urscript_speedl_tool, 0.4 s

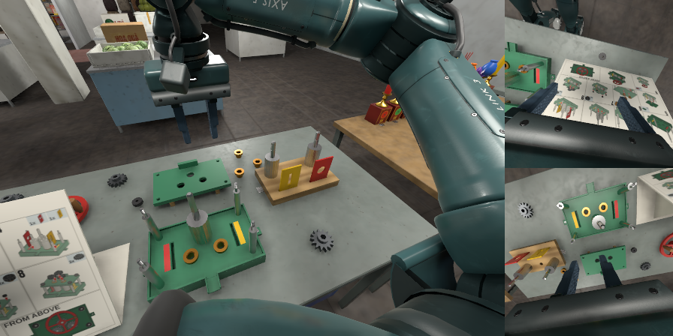R -96 187 310, -3 100 9, -94 0 -35, 38. L -378 244 63, -1 100 -1, -94 -1 -35, 110. Base. Head -21 41. Camera 1314, 0 66 75, 100 0 0

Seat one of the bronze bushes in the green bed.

speedl(in_tool([-0.140, -0.224, 0.010, 0.00, 0.08, 0.00]), a=5) # right
rq_move(166) # right
speedl(in_tool([0.000, 0.000, 0.000, 0.00, 0.00, 0.00]), a=5) # left
rq_move(0) # left
set_base([0.000, 0.000, 0.000])
set_head([0.00, 0.00])
